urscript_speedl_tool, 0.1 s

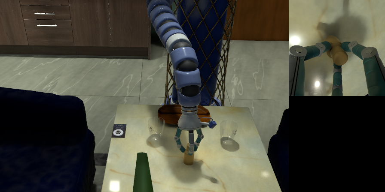R 177 870 936, 5 95 -32, -86 -12 -49, 27, tips 0 -22 145, 15 9 147, -21 14 147. Camera 1635, 0 55 83, 100 0 0

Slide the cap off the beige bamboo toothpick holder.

speedl(in_tool([-0.009, 0.007, -0.010, -0.12, 0.21, -0.01]), a=5)
rq_move(234)
set_thumb([0.000, 0.000, 0.000])
set_index([0.000, -0.002, -0.011])
set_middle([0.000, 0.000, 0.000])
